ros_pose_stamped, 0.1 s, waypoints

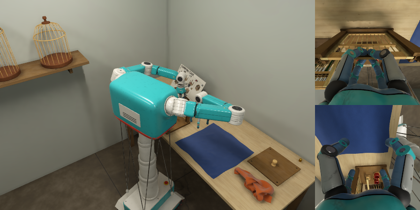R 287 -269 235, 1 -1 -100, -43 90 -1, 100, tips 0 -57 123, 56 0 123, 0 56 123, -56 0 123. L 477 44 193, -1 -1 -100, 49 -87 1, 7, tips 0 9 123, 10 0 122, 0 -11 122, -11 0 123. Base. Camera -884 -936 1353, 60 55 -59, 66 -75 -2
right_pose: {position: {x: 0.2870, y: -0.2687, z: 0.2350}, orientation: {x: -0.218, y: 0.976, z: -0.005, w: 0.004}}
right_gripper: {position: 0.0996}
right_thumb: {thumb_x: 0.0000, thumb_y: -0.0567, thumb_z: 0.1229}
right_index: {index_x: 0.0563, index_y: 0.0000, index_z: 0.1233}
right_middle: {middle_x: 0.0000, middle_y: 0.0563, middle_z: 0.1235}
right_ring: {ring_x: -0.0562, ring_y: 0.0000, ring_z: 0.1232}
left_pose: {position: {x: 0.4769, y: 0.0438, z: 0.1927}, orientation: {x: 0.967, y: 0.255, z: -0.006, w: 0.005}}
left_gripper: {position: 0.0073}
left_thumb: {thumb_x: 0.0000, thumb_y: 0.0094, thumb_z: 0.1227}
left_index: {index_x: 0.0097, index_y: 0.0000, index_z: 0.1224}
left_middle: {middle_x: 0.0000, middle_y: -0.0113, middle_z: 0.1219}
left_ring: {ring_x: -0.0111, ring_y: 0.0000, ring_z: 0.1226}
base: {forward: 0.0000, left: 0.0000, turn_left: 0.000}

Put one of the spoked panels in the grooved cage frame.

right_pose: {position: {x: 0.2871, y: -0.2682, z: 0.2351}, orientation: {x: -0.218, y: 0.976, z: -0.005, w: 0.004}}
right_gripper: {position: 0.0998}
right_thumb: {thumb_x: 0.0000, thumb_y: -0.0569, thumb_z: 0.1229}
right_index: {index_x: 0.0567, index_y: 0.0000, index_z: 0.1233}
right_middle: {middle_x: 0.0000, middle_y: 0.0566, middle_z: 0.1235}
right_ring: {ring_x: -0.0563, ring_y: 0.0000, ring_z: 0.1229}
left_pose: {position: {x: 0.4769, y: 0.0444, z: 0.1907}, orientation: {x: 0.966, y: 0.259, z: -0.005, w: 0.005}}
left_gripper: {position: 0.0000}
left_thumb: {thumb_x: -0.0020, thumb_y: -0.0047, thumb_z: 0.1145}
left_index: {index_x: -0.0063, index_y: -0.0010, index_z: 0.1124}
left_middle: {middle_x: -0.0060, middle_y: 0.0096, middle_z: 0.1079}
left_ring: {ring_x: 0.0119, ring_y: -0.0010, ring_z: 0.1076}
base: {forward: 0.0001, left: 0.0000, turn_left: 0.000}
